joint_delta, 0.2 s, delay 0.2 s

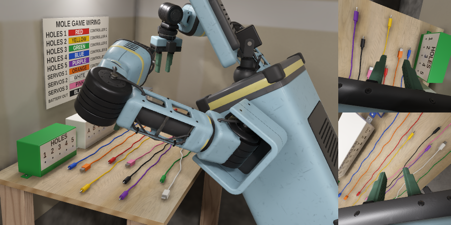R joints 163 28 -98 88 117 -101 89, 505 -140 259, 12 -5 -99, -48 -88 -2, 34. L joints 153 48 -93 122 -81 111 -8, 441 259 163, 22 34 -92, 95 13 28, 34. Torso joints 318. Base. Camera -160 1042 506, 45 -84 -30, -87 -48 6

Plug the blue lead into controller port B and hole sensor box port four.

R441560466536389547620500 L472493466461450461465500 T498
